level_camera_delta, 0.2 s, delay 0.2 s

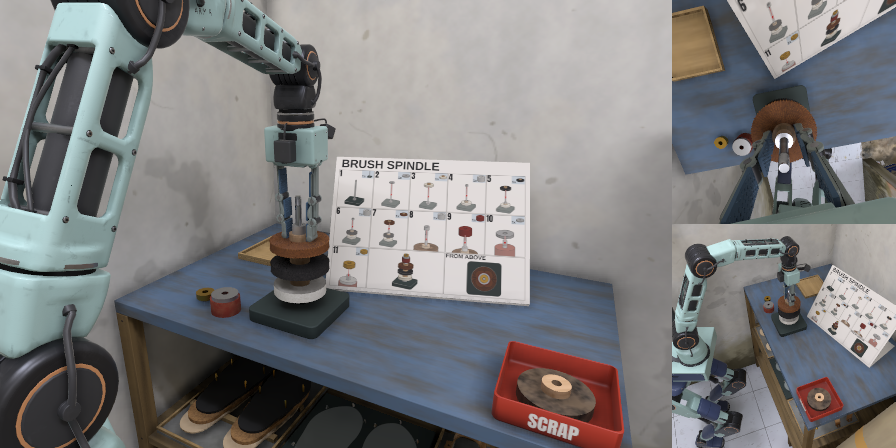R -67 266 784, 1 100 0, 91 -1 -41, 37. Base. Camera 443, 0 31 95, 100 0 0

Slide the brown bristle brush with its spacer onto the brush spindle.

R500501500500499500517 B500500500
